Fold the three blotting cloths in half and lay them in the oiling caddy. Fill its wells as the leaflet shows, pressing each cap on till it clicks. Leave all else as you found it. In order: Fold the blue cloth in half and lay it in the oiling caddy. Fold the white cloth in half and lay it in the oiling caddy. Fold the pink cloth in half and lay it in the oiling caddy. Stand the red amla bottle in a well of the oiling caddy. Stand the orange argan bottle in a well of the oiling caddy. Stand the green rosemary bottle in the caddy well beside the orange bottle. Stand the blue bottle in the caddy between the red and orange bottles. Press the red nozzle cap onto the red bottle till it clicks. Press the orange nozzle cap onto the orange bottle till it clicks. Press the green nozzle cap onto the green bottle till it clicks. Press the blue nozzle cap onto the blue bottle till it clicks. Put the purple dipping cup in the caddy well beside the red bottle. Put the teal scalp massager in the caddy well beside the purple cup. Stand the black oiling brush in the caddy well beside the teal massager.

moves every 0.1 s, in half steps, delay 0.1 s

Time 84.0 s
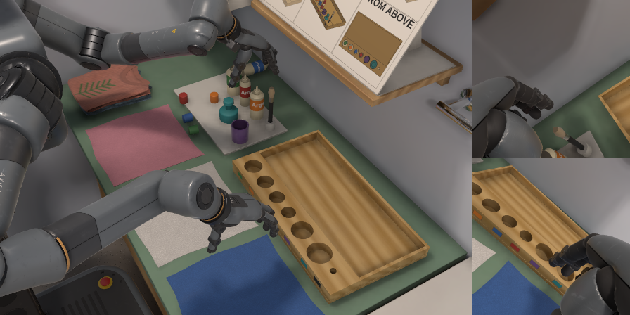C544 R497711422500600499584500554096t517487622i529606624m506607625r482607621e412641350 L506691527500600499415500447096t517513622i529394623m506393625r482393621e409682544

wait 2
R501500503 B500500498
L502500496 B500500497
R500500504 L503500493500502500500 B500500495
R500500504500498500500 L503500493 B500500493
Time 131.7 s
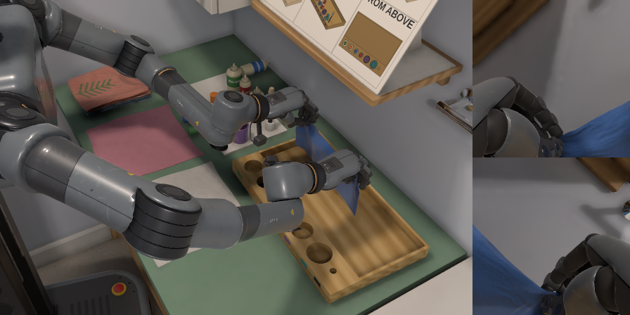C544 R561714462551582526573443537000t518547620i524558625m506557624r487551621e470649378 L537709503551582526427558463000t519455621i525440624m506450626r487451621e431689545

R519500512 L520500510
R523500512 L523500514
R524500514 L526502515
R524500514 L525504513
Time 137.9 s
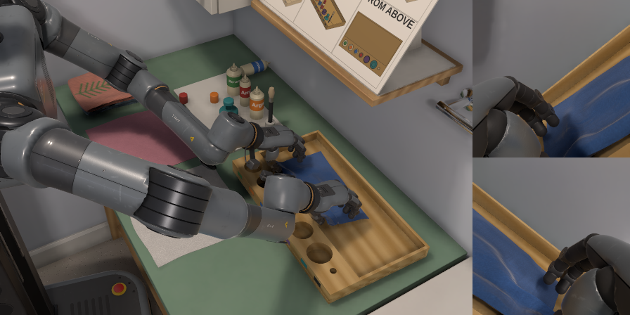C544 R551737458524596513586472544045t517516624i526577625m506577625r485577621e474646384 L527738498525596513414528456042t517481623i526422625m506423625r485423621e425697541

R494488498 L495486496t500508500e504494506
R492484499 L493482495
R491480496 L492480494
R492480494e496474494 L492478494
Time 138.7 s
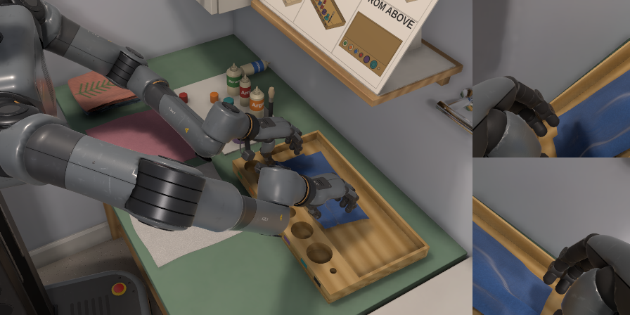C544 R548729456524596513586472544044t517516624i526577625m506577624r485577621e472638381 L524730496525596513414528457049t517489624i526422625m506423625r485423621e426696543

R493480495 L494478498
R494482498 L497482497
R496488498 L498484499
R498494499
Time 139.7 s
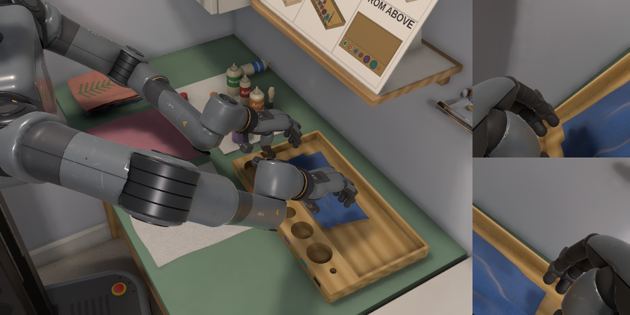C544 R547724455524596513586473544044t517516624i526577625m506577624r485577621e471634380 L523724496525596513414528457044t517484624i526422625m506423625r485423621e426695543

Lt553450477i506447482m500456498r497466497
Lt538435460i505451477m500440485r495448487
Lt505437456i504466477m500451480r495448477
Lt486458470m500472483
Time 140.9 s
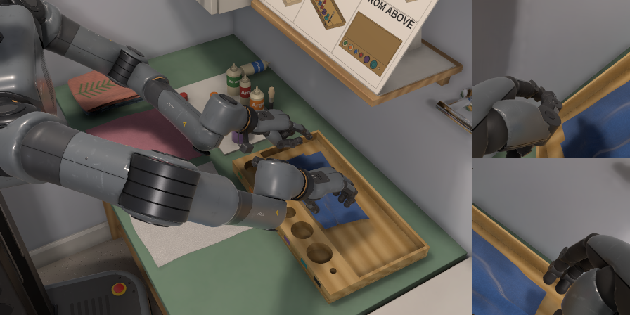C544 R547724455524596513586473544044t517516624i526577625m506577624r485577621e471634380 L523724496525596513414528457000t540419594i530386619m506460576r487463574e426695543

Lt497502501m500500493
Lm500499495r500500498
L504502506499500502500t499501501
L508504512498500504500t500500499m500500498
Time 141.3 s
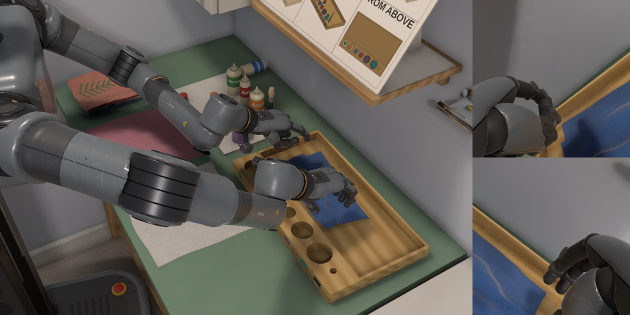C544 R547724455524596513586473544044t517516624i526577625m506577624r485577621e471634380 L523724496525596513414528457000t536422595i530390620m506460566r487462560e426695543

L512506518496500505500
L515510521495500507500t500500499
L517514527497500507500
L518518529494500508500
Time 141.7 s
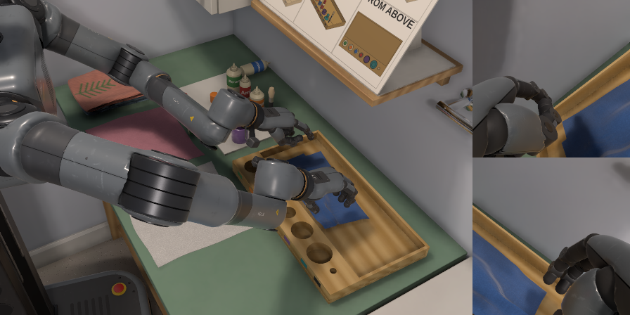C544 R547724455524596513586473544044t517516624i526577625m506577624r485577621e471634380 L526726500520597510413523456000t535422594i530390620m506460564r487463560e427694544

L516522528494500508500
L516522524494500508500e507490505
L513522521496498509500
L510524517496500509500
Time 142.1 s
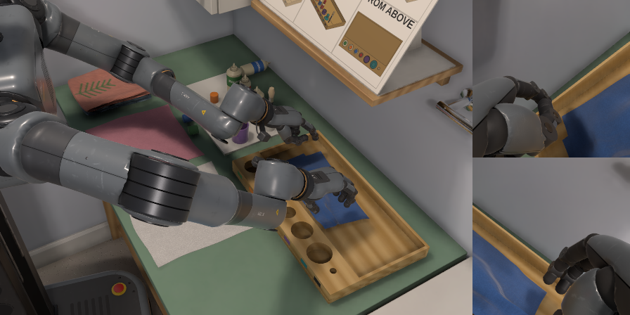C544 R547724455524596513586473544044t517516624i526577625m506577624r485577621e471634380 L530731506513599507412515455000t535423594i530390620m506460564r487463559e427693545

L508526512494500508500
L506526507494500508500
L505528504
L503530503
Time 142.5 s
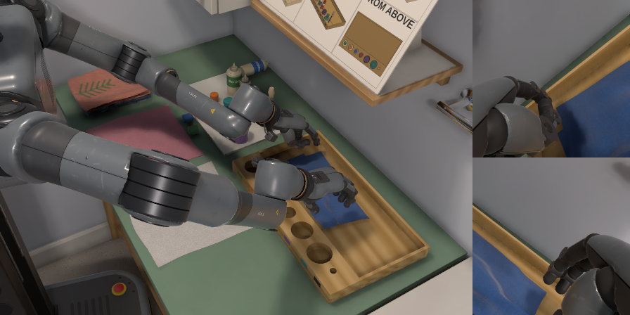C544 R547724455524596513586473544044t517516624i526577625m506577624r485577621e471634380 L532737508506600503411507455000t535423594i530390620m506460564r487463559e429692543

L499530502
L498526499500500500500
L500520500
L500512500
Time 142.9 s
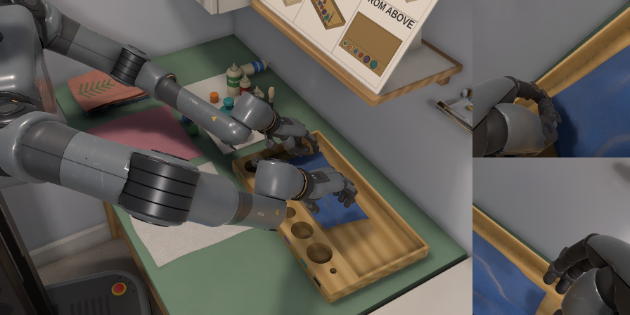C544 R547724455524596513586473544044t517516624i526577625m506577624r485577621e471634380 L532743508506600503411507455000t535423594i530390620m506460564r487463559e428694542

L500506500
hold
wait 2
L500502500
hold
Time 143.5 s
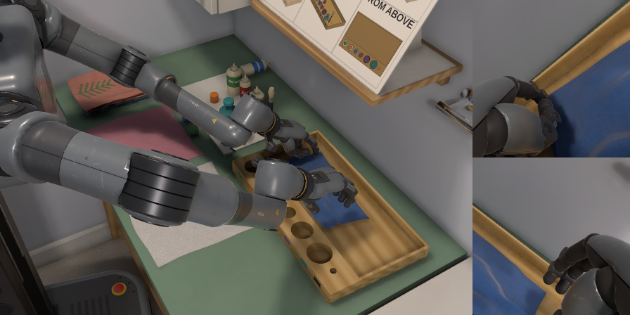C544 R547724455524596513586473544044t517516624i526577625m506577624r485577621e471634380 L532744508506600503411507455000t535423594i530390620m506460564r487463559e428694541

hold
L498502499
L496502500
L494500500
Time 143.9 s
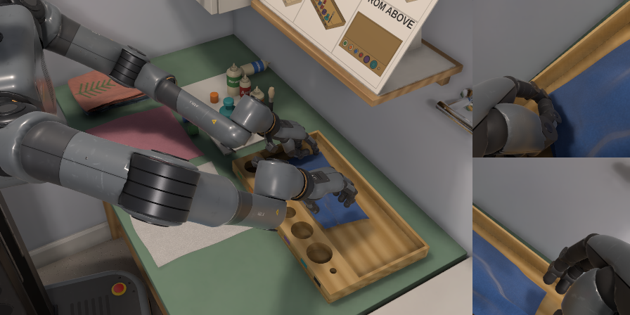C544 R547724455524596513586473544044t517516624i526577625m506577624r485577621e471634380 L532745508506600503411507455000t535423594i530389620m506460564r487463559e428694541

L493500497
L489500495
L487500495i500501501
L489500495
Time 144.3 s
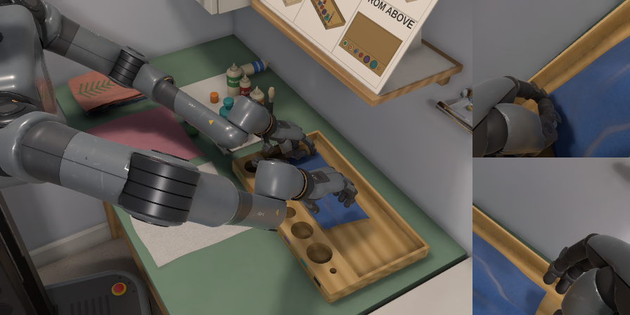C544 R547724455524596513586473544044t517516624i526577625m506577624r485577621e471634380 L530744507506600503411507455000t535423594i530389620m506460564r487463559e427695542

L489500495i500502501
L488502497
L488502497
L486502497
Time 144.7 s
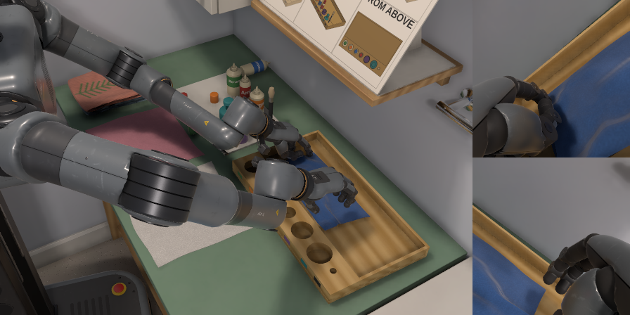C544 R547724455524596513586473544044t517516624i526577625m506577624r485577621e471634380 L527744507507600503411507455000t535423594i530390621m506460564r487463559e425696543

L488502497
L491500496e499498508
L491502496
L493502497i500502500
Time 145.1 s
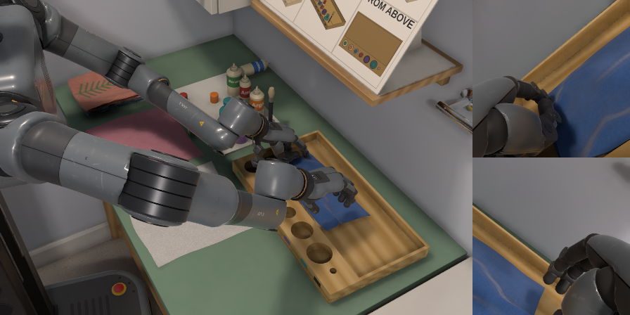C544 R547724455524596513586473544044t517516624i526577625m506577624r485577621e471634380 L525744506507600503411507455000t535423594i530389621m506460564r487463559e424697544

hold
L498500499i500503501
hold
hold
L500496500
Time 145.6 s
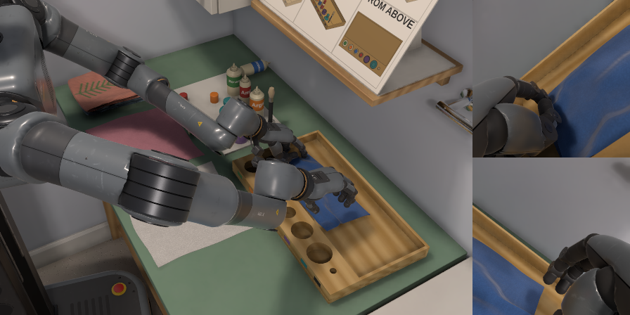C544 R547724455524596513586473544044t517516624i526577625m506577624r485577621e471634380 L524744505507600503411507455000t535423594i530390621m506460564r487463559e424697545

L500490500
L500484500
L500478500i500499500
L498474499i500498499
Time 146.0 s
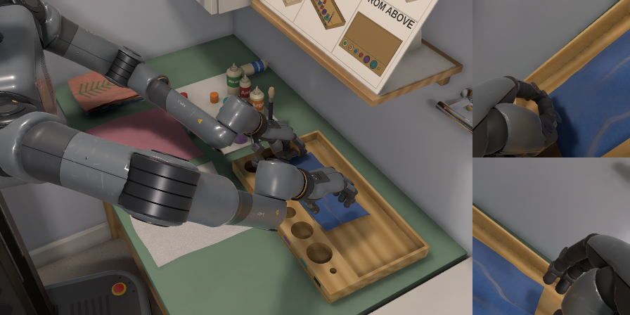C544 R547724455524596513586473544044t517516624i526577625m506577624r485577621e471634380 L524742505506600503411507455000t535423594i529392621m506460564r487463559e424697545

L494472498
L489472495
L484474491
L482478491
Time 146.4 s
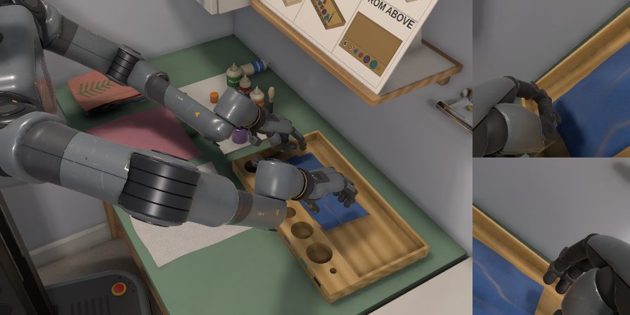C544 R547724455524596513586473544044t517516624i526577625m506577624r485577621e471634380 L522736505506600503411507455000t535423594i530390620m506460564r487463559e424696546

L482482491
L486488492
L490494494
hold
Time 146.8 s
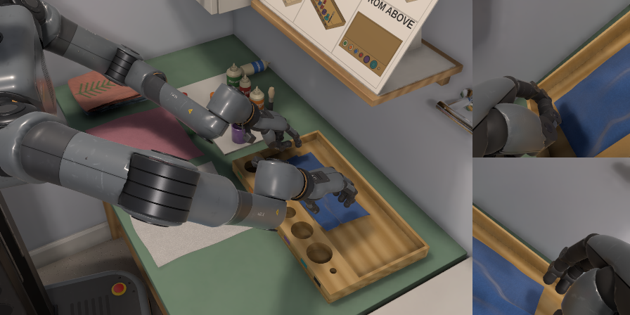C544 R547724455524596513586473544044t517516624i526577625m506577624r485577621e471634380 L519732503506600503411507455000t535423594i530390620m506460564r487463559e423697547

L498498499
hold
hold
L499504502
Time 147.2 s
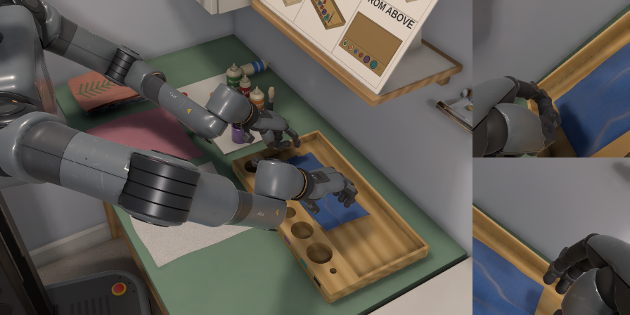C544 R547724455524596513586473544044t517516624i526577625m506577624r485577621e471634380 L518732503506600503411507455000t535423594i530390620m506460564r487463559e422697547

L497508503
L495512507
L494514508
L494520508
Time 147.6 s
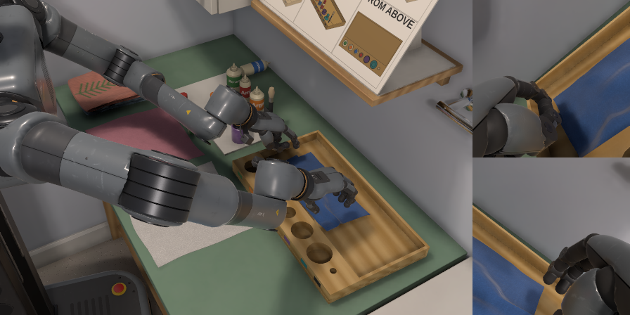C544 R547724455524596513586473544044t517516624i526577625m506577624r485577621e471634380 L518734504506600503411507455000t535423594i530390620m506460564r487463559e422697547

L492526508
L495528507
L497524503e496500505
L497522501
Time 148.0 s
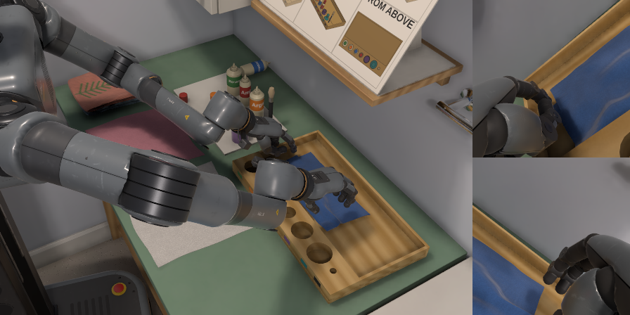C544 R547724455524596513586473544044t517516624i526577625m506577624r485577621e471634380 L516739505506600503411507454000t535423594i530390620m506460564r487463559e419699548

L499518502
L500514500
L500510500
hold
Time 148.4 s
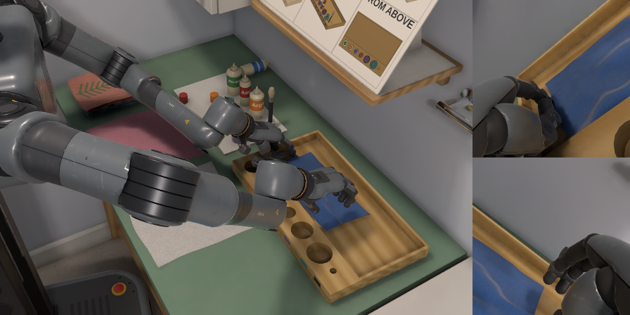C544 R547724455524596513586473544044t517516624i526577625m506577624r485577621e471634380 L516743505506600503411507454000t535423594i530390620m506460564r487463559e419699548

hold
hold
L500502500
hold
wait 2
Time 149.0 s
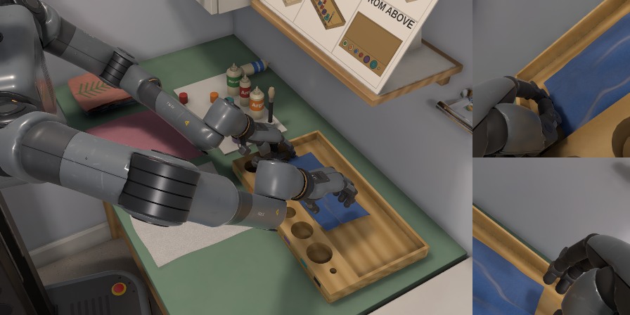C544 R547724455524596513586473544044t517516624i526577625m506577624r485577621e471634380 L516744505506600503411507455000t535423594i530390620m506460564r487463559e419699548

L500502500
L500504500
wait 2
L502502501
L503502503i500501501
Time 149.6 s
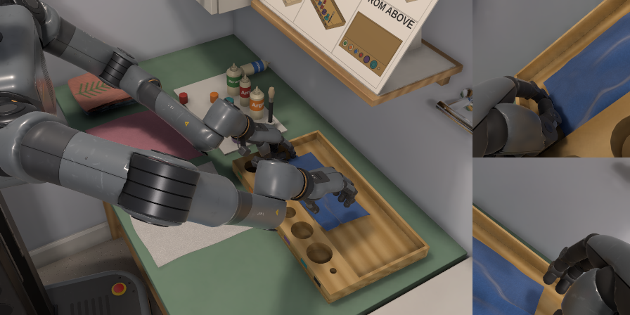C544 R547724455524596513586472544044t517516624i526577625m506577624r485577621e471634380 L516744505507600503411507455000t535423594i530389620m506460564r487463559e419699548

L505502504
L508502506
L510502506
L510502506
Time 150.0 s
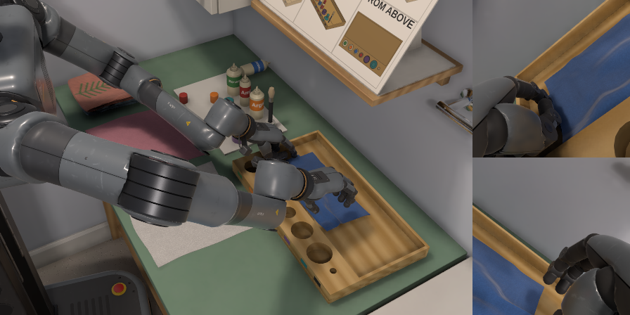C544 R546724455524596513586472544044t517516624i526577625m506577624r485577621e471634380 L517744506507600503411508455000t535423594i530389621m506460564r487463559e419699548

L512502507
L512502507
L510502506i500501500
L508502506
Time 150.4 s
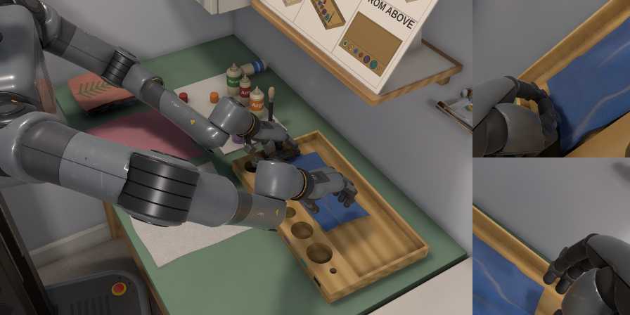C544 R547724455524596513586472544044t517516624i526577625m506577624r485577621e471634380 L520744507507600503411508455000t535423594i530390621m506460564r487463559e420698547

L507502505i500501500
L505502504
hold
hold
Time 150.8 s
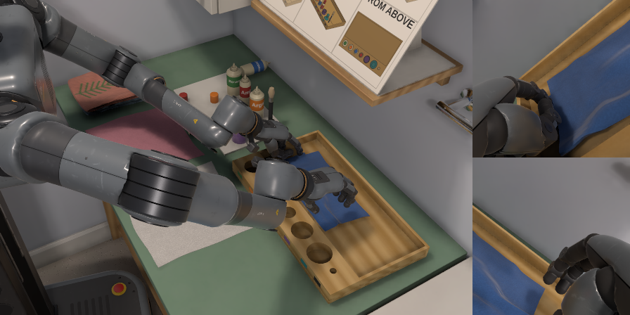C544 R547724455524596513586473544044t517516624i526577625m506577624r485577621e471634380 L521744508507600503411508455000t535423594i529390621m506460564r487463559e421698547

hold
L500494500
L500486500
L502478501
L502472501i500499500
